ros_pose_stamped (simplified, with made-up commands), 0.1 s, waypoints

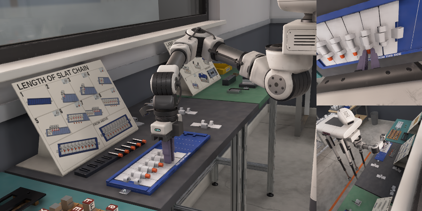R 518 252 26, -2 0 -100, 1 -100 0, 10. Base. Camera 39 1139 477, 48 -83 -28, -87 -48 -5
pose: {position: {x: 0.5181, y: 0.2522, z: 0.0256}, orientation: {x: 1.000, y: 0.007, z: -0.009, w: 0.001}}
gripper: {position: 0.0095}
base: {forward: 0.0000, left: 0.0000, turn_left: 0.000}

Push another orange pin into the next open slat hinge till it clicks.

pose: {position: {x: 0.5258, y: 0.2525, z: 0.0255}, orientation: {x: 1.000, y: 0.003, z: 0.001, w: 0.001}}
gripper: {position: 0.0000}
base: {forward: 0.0002, left: -0.0001, turn_left: 0.000}
